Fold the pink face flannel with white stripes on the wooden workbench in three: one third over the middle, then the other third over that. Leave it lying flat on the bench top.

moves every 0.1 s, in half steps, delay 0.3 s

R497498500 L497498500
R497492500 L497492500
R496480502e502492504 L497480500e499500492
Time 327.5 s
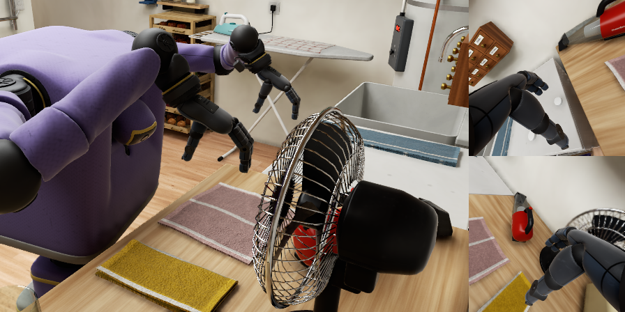C525 R496586430500600501597500477082t517489604i526592607m507592607e430571378 L530604543500600501403500523082t517511604i526408607m507408607e491588616

R496464502e502480507 L496464502e495492488
R496452502e499466507 L496452502e493478486
R496444502e501460508 L496444502e496472486
R497444500e501460508 L497444500e497470485
R500450500e499460507 L500450500e495468488
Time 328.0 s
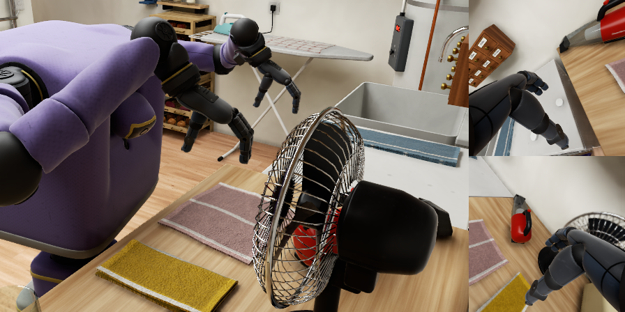C525 R495580430500600501597500477082t517489604i526592607m507592607e430569379 L530599543500600501403500523082t517511604i526408607m507408607e491587615

R499454502e498460506 L500454500e495468491
R499456502e498462506 L497456500e494470492
R499454502e498462506 L497456500e495470491
R499456502e499462504 L499456502e495472488
R497464500e496464505 L499462502e493476489
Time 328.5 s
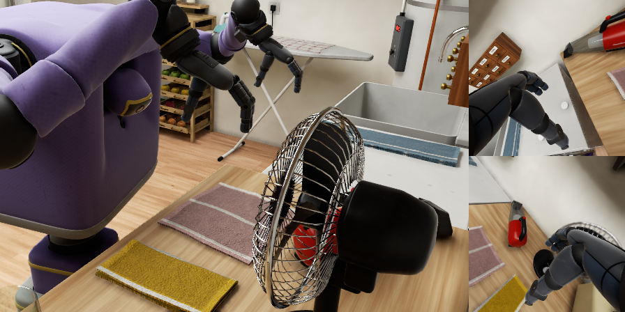C525 R495567430500600501597500477082t517489604i526592607m507592607e430557381 L530585543500600501403500523082t517511604i526408607m507408607e489578612

R498476499e496474502 L498476499e492486491
L500490500e496500492
hold
R499498502
L497494500
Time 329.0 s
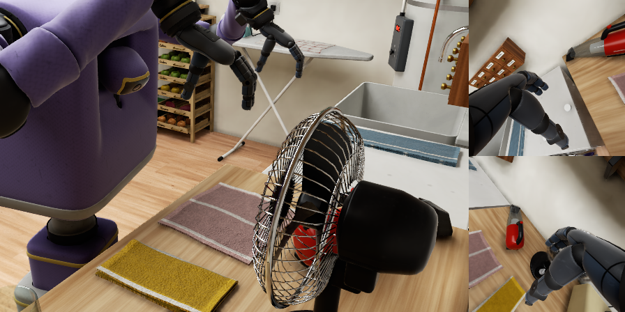C525 R496558430500600501597500477082t517489604i526592607m507592607e429547382 L530576543500600501403500523082t517511604i526408607m507408607e487571609

hold
R495500503t500508501i500492500m500492500 L493498499t500492501i500508500m500508500
R491512511t500511501i500488500m500488500 L490508494500504500500t500489501i500512500m500512500
R486530523500502500500t500512501i500488500m500488500 L483520486498508499500t500487501i500512500m500512500
R479550535498504499500t500512500i500488500m500488500 L474534478498512499500t500488500i500512500m500512500
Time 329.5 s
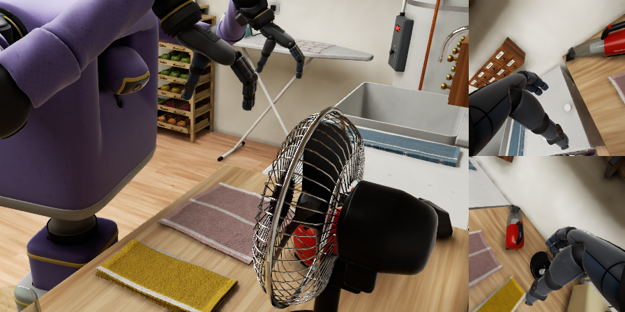C525 R496558430500600501597500477082t517489604i526592607m507592607e429547382 L530577543500600501403500523082t517511604i526408607m507408607e487572609

R473564545500506497500t500512500i500488500m500488500 L466546472498516499500t500488500i500512500m500512500
R468574554500506497500t500513500i500488500m500488500 L460554464498520499500t500487500i500512500m500512500
R468580557498506499500t500513500i500488500m500488500 L455558460500520497500t500487500i500512500m500512500
R468582557498506499500t500504500i500497500m500499500 L454562459500522497500t500496500i500503500m500501500
R467580556500506497500t500498500i500498500m500498500 L454562459498522499500t500502500i500502500m500502500
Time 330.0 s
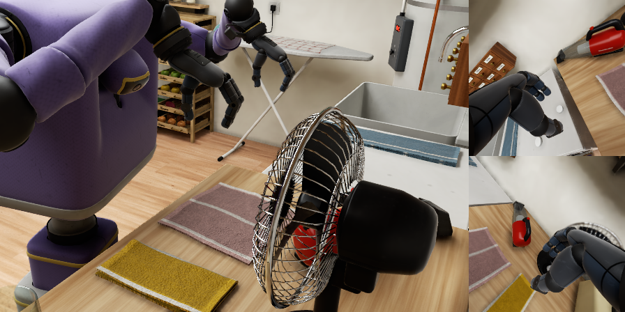C525 R492569437501600500597499474053t517506606i526574607m507574607e430552382 L525584538501600500405500531052t517494606i526426607m507426607e485577609

R465580557500506497500t500502500i500496500m500496500 L454562459498522499500t500498500i500504500m500504500
R465580557498506499500e536526532 L454562459498522499500
R468580557500506500500e541502532 L455562457498522499500
R468580557501504498500t500508499i500494498m500497499e544496537 L457562458497522497500t500491498i500507498m500504499
R467582556500506497500t500502500i500499500m500499500e553502549 L457566461497520497500t500498500i500501500m500501500
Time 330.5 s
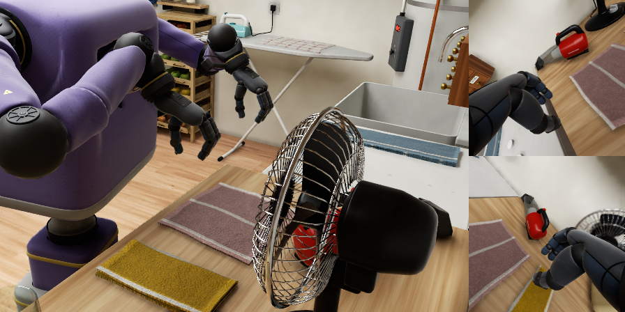C525 R483594453503600499595497468033t517515606i526564607m507564607e436564388 L512603525502600499414502552033t517485606i526436607m507436607e481587608

R468582554498506499500i500501500m500501500e556504560 L458568463498520499500i500499500m500499500
R472586549498506499500e554506563 L463572466498518499500
R475588542i500501500m500501500e547506565 L472572474498514499500
R481586529500502500500e536508556 L480568483500508500500
R489578517500502500500e518522538 L489560491500504500500
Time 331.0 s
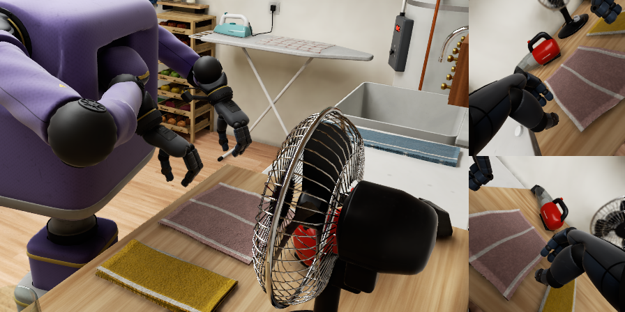C525 R475617468504600498593495464026t517520606i526561606m507561606e450565401 L501622514503600497426505567025t517480605i526439606m507439606e475596605

R492558506 L495544496
R494538501 L497528500
R497516500 L497512500
hold
hold
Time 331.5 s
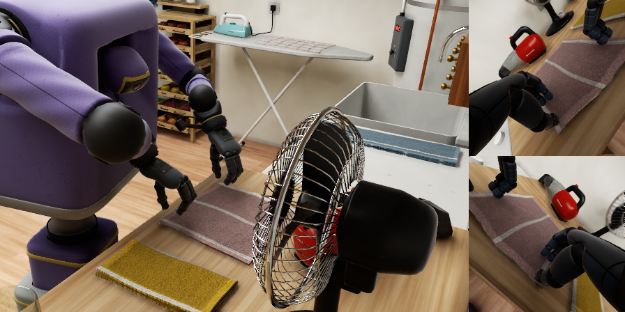C525 R471637474505600498592495462027t517519606i526562606m507562606e457570413 L497638511503600496430505571026t517481606i526438607m507438607e469602603

R497498500
hold
hold
R496496499 L497494500
hold
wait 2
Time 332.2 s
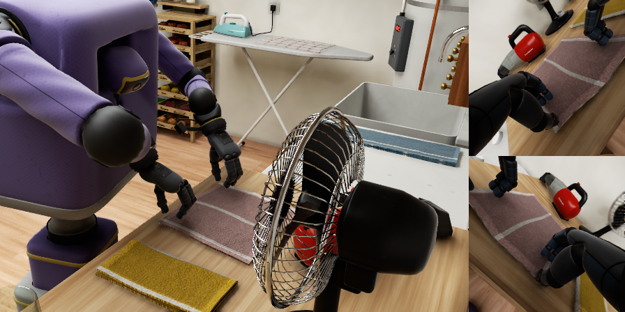C525 R471639474505600498592495462027t517519606i526562606m507562606e457571414 L497639511503600496430505571026t517481606i526438607m507438607e469603604

R497498500 L496498502
R494502498 L486502501
R491506495 L480508502
R491508495 L483510502
R495508496 L489510501
R498506499 L494508501
R498504499 L498506499
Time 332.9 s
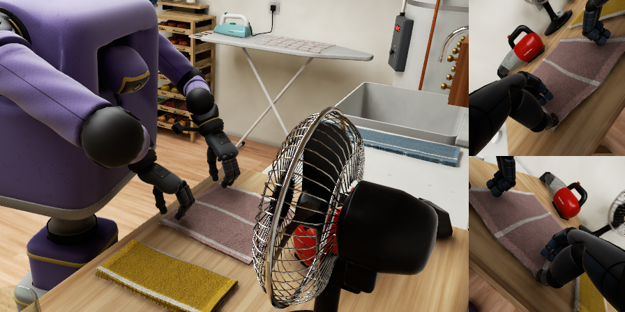C525 R470640473505600498592495462027t517519606i526562606m507562606e456571413 L495639511503600496430505571026t517481606i526438607m507438607e468604604

R497504500 L498504499
R497504500 L497502500
hold
L499500502
hold
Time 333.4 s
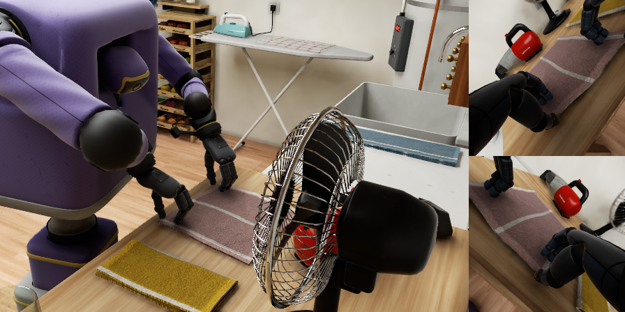C525 R470642473505600498592495462027t517519606i526562606m507562606e456573413 L494642511503600496430505571026t517481606i526438607m507438607e466605604

hold
hold
R500500500 L498500499
R500502500 L498504499
R498504499 L497506500
R497504500 L497504500
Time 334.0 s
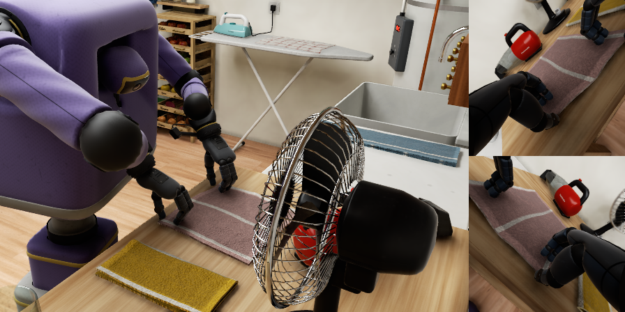C525 R470642473505600498592495462027t517519606i526562606m507562606e456573413 L494642511503600496430505571026t517481606i526438607m507438607e466605604

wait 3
L498502499t500501500
Lm500501500
Rt501499500
L497504500
hold
hold
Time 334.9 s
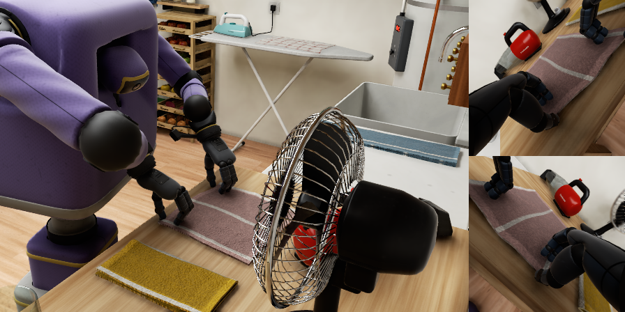C525 R470642473505600498592495462026t517519605i526561606m507561606e456573413 L494644511503600496430505571027t517481606i526439606m507439606e466605604

Rt500504500i500496500m500496500 Lt500495500i500505500m500505500
hold
R499504502i500495500m500495500 L496504499i500505500m500505500
Rt500505500i500495500m500495500 Lt500494500i500505500m500505500
R500502503i500495500m500495500 L497504497i500505500m500505500
Rt501505500i500495500m500495500 L497504497t501494500i500505500m500505500
R499504502t501505500i500495500m500495500 L497504497t501493500i500505500m500505500
R499504502t501505500i500496500m500496500 L494504498t501493499i500505500m500505500
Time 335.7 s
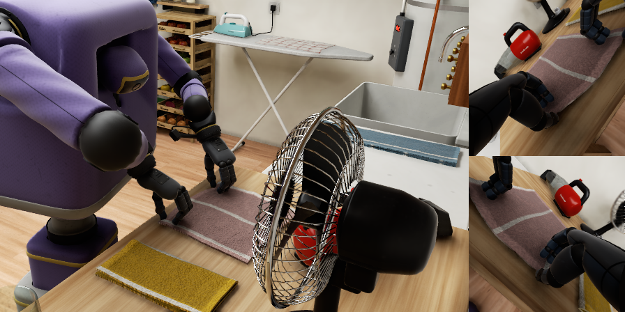C525 R470642473505600498592495462021t516521606i526557606m507557606e456573413 L494644511503600496430505571020t516479606i526444606m507444606e466605604

R497504503t501505500i500495500m500495500 Lt500493499i500505500m500505500
R497504503t501506500i500495500m500495500 L494504498t500493499i500505500m500505500
R497504503t501506500i500495500m500495500 Li500505500m500505500
Rt501507499i500495500m500495500 L494504501t500494500i500505500m500505500
Rt501508499i500495500m500495500 Lt500497499i500503499m500501499
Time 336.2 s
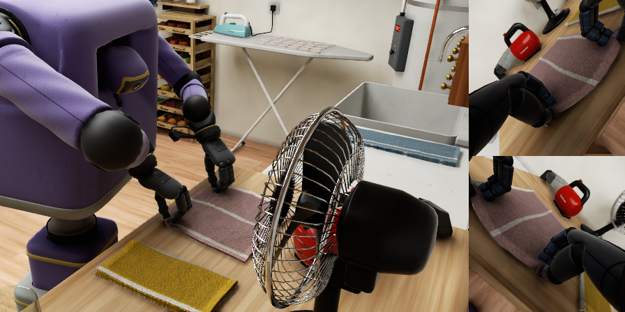C525 R471642474505600498592495462008t516526606i526550606m507550606e456573414 L494644510504600496430505571006t517473606i526451607m507451607e466606603

R497504500t501504499i500494500m500499500 Lt501484495i500510495m500506497
R496504502t501506498i500497499m500498499 Lt502473489i500517491m500511495
Rt502518494i500490495m500494497 Lt503467484i500522487m500513493
Rt503528488i500484490m500490495
Rt504534484i500480488m500488494 Li500521487
hold
R496498499502500501500 L496500502502500501500
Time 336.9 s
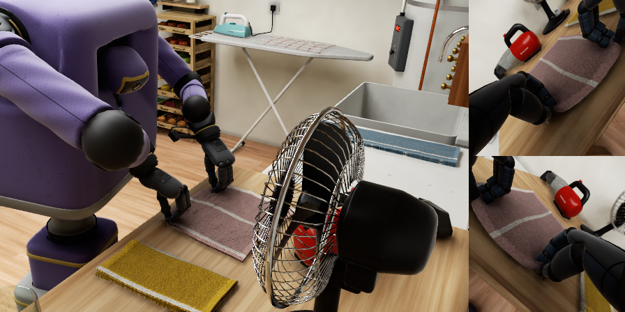C525 R471642474505600498592494462000t517529606i526545607m507545607e456573414 L494643510504600496430506571000t518469606i526454607m507454607e466606603

R499486494503500505500 L503486500505500504500
R506470487507500511500 L511470496508500509500
R518458479511500517500 L523456488513500519500m500513494
R525456474516500524500 L530454483518500525500
R529468472518500528500 L534464479518500528500
R530484473520500529500 L533482476518500528500
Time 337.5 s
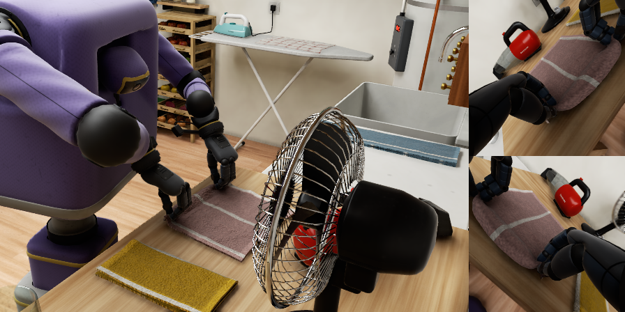C525 R472638472499600502592501461000t517531606i526545607m507545607e456570411 L495640510498600500430499571000t518469606i526454607m507454607e468604601

R532498474520500529500 L533496476520500529500
R533508476520500529500 L533506476520502529500
R533516476520500529500 L533514476519502527500
R532520477518500525500 L532518477518500525500
R524520481515500520500 L525518482515500520500
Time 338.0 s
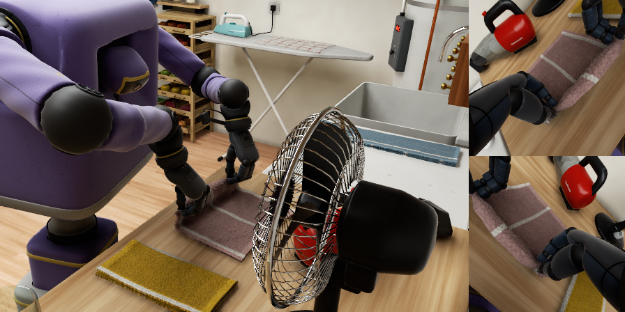C525 R480633466473594519588532464000t517531606i526544607m507544607e449559398 L504635504472594518434468568000t518470606i526455607m507455607e481598585

R516514487510500513500 L516514490510500513500
R507506495505500507500 L505506497
hold
L499498502
hold
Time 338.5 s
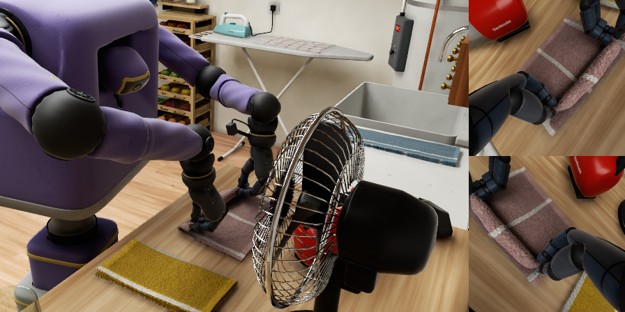C525 R487638461456584531580552470000t517531606i526544607m507544607e447560396 L511639499455584530443447563000t518470606i526455607m507455607e485592569

R497498500 L500498503
R494498498 L501498506
R494498495 L502498507
L501498506
L501498506
hold
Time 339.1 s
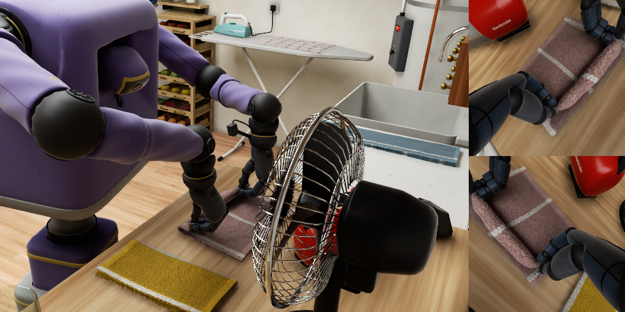C525 R487638461456584531580553470000t517531606i526544607m507544607e446560396 L511639499455584530442447563000t518470606i526455607m507455607e485592568

hold
R495500496t504530485i500482488m500490494 L503498505502500501500t503469485i500519488m500511494
R497500495497500500500t502519492i500492494m500498497 L508496506t501481492i500509494m500503497
R498500493495500496500t500500498i500508499m500510500 L506496505497500497500t499500498i500493499m500490500
R499498494492500491500t500488500i500516500m500515500 L505496504492500491500t499511500i500484500m500487500
R501496496490500487500t500486500i500516500m500516500 L505496504492498485500t499513500i500484500m500486500
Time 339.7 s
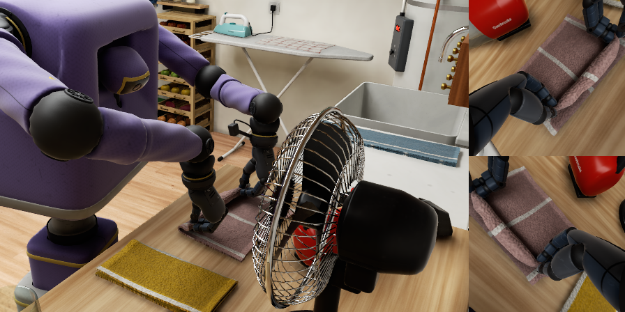C525 R487638460456584531580553471000t517531606i526544607m507544607e446560396 L512639500455584530443447563000t518470606i526455607m507455607e485592568

R505492497490500484500m500510500 L507494498490498484500t499513500m500489500
R511494493487500484500t500495500i500504500m500504500 L508496494489500485500t500505500i500495500m500496500
R513496490487500484500 L513498490489500485500i500499500
R522498487490500484500i500499500m500499500 L522498487490500484500i500501500
R529496480489502485500 L528496482490498484500t500499500
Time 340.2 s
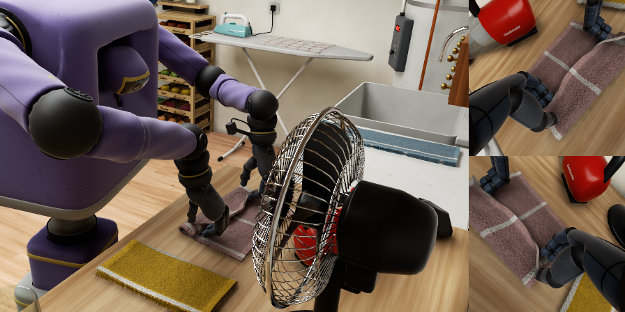C525 R488638459465590525585542467027t517519606i526562606m507562606e446559395 L514639499464590523438458566027t517481606i526438607m507438607e485593572

R534496479487508484500 L533494476490494481500
R535496480485512480500 L535494474488488477500
R532498480481516479500 L532496477486484476500
R530498483481518479500 L529500480486482476500
R528500485483518480500 L528504482489482475500
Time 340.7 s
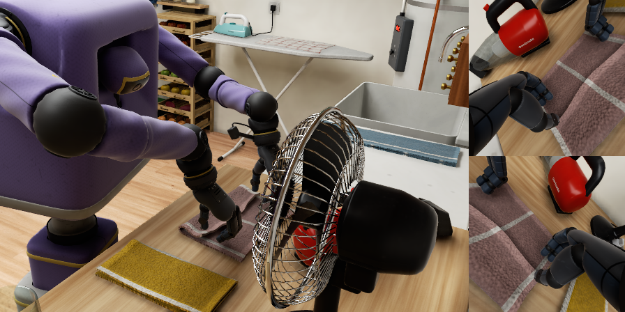C525 R496638453480597515588525460027t517519606i526561606m507561606e447559396 L522639494478597513430475567027t517481606i526438607m507438607e484594572

R527506483484514482500 L527508481490484478500
R524512484489510488500e513508519 L525510482493490486500e498500483
R520514485494506495500 L520514485496496492500
R512508492 L511508493
L501502498
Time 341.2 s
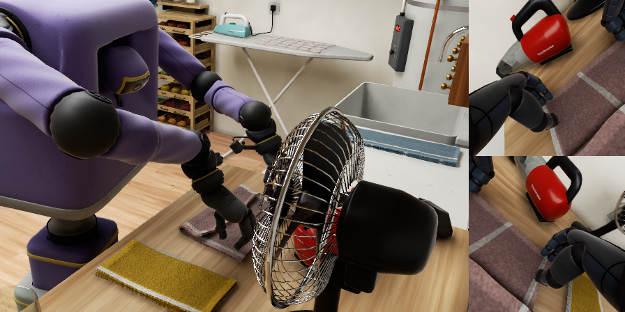C525 R505639448498600501583502445027t517519606i526561606m507561606e451562401 L531640488498600501418498557027t517481606i526438607m507438607e482597570

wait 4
L497498503
hold
L497498503
hold
hold
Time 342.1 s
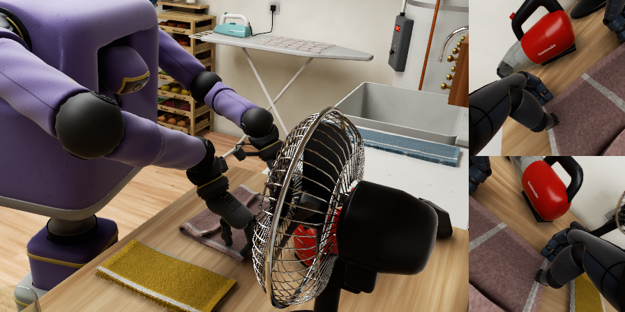C525 R508641446500600500583500443027t517519606i526561606m507561606e452562402 L533642486500600500418500557027t517481606i526438607m507438607e482596567

R499498502
R500500500 L500500500
R503504500 L501502498
R500506500 L501504498
R500506500 L500504500
R500504500 L499504502
R497504500 L499504502
R497506500t500501500 L497506500
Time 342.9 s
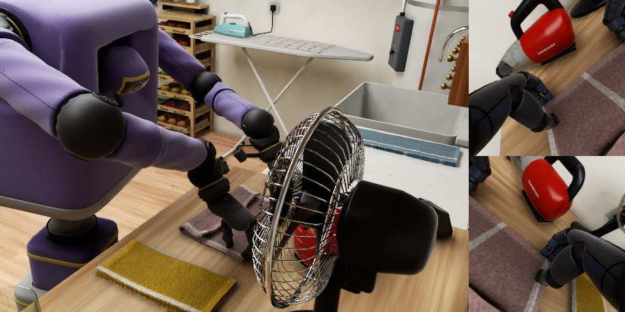C525 R508642446500600500583500444027t517519606i526561606m507561606e452563403 L534643486500600500417500556027t517481606i526438607m507438607e482596567

L497506500
R497504500
Rm500501501
Rt500502500
hold
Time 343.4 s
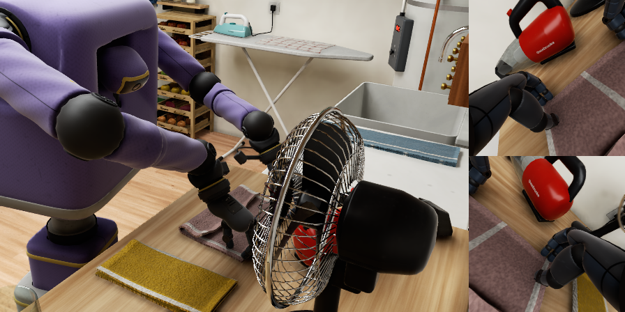C525 R508642446500600500583500444027t517518606i526561606m507561606e452563403 L534644486500600500417500557027t516481606i526439607m507439607e482597566

Rt500506500i500495500m500495500 Lt501495500i500505500m500505500
hold
Ri500495500m500495500 Li500505500m500505500
Rt500506500i500495500m500495500 Lt500494500i500505500m500505500
Ri500495500m500495500 Li500505500m500505500
R498504499t501506500i500495500m500495500 L499504502t500494500i500505500m500505500
Rt501507499i500495500m500495500 Lt500493499i500505500m500505500
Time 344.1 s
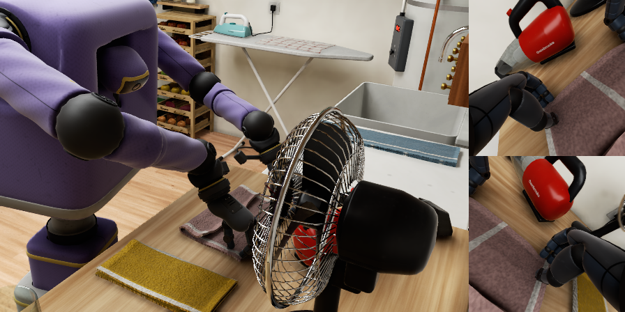C525 R508642446500600500583500444019t516521606i526556606m507556606e452563403 L534644486500600500418500557020t517479606i526444607m507444607e482597566

Rt501508499i500495500m500495500 Lt500492499i500505500m500505500
Ri500495500m500495500 L499504502i500505500m500505500
R497502500t500506500i500495500m500495500 Lt501494500i500505500m500505500
Rt500506500i500495500m500495500 Lt501494500i500505500m500505500
R497504500t500506500i500494500m500494500 Lt501499500i500506500m500506500
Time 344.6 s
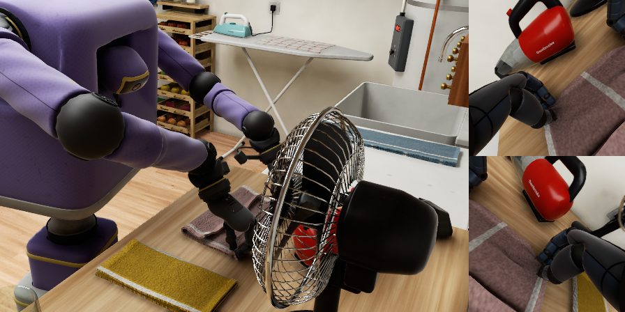C525 R509642446500600500583500444006t516527606i526549607m507549607e452563403 L534644486500600500418500557006t516473606i526451607m507451607e482597566

Rt500502499i500494499m500494499 Lt501497499i500504499m500504499
Rt502515495i500491495m500494497 Lt502484495i500509495m500505497
Rt503527489i500484490m500490494 Lt503473490i500515491m500509495
Rt504535483i500480486m500488493 Lt504466484i500519487m500511493
Rt504534484i500480487
hold
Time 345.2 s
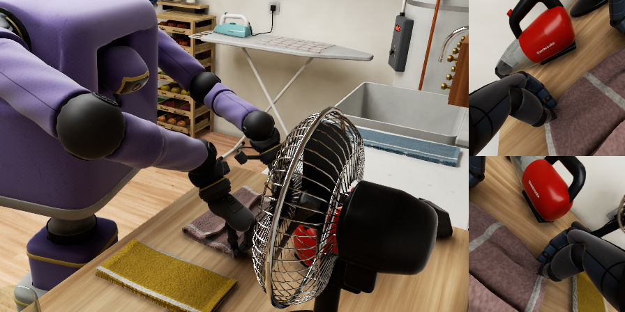C525 R509642446500600500583500444000t516528607i526544607m507544607e452563403 L534644485500600500418500557001t516472606i526456607m507456607e482597566

L496506502
hold
R497504500 L497506500
Lm500512494
R499504502
hold
L496504499
hold
Lt504469485
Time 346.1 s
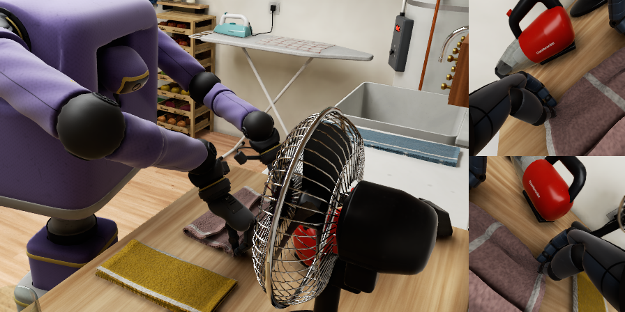C525 R509642447500600500583500444000t517531606i526543607m507543607e452563403 L534644485500600500417500557000t517470606i526456607m507456607e482597566

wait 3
R493490502498500496500 L492492506498500499500
R485476506495500493500 L488478511495500493500
R474458512490500487500 L479460522490498487500
R463448519487500478500 L469448531487498481500
R456452528485500474500 L461454535484500476500
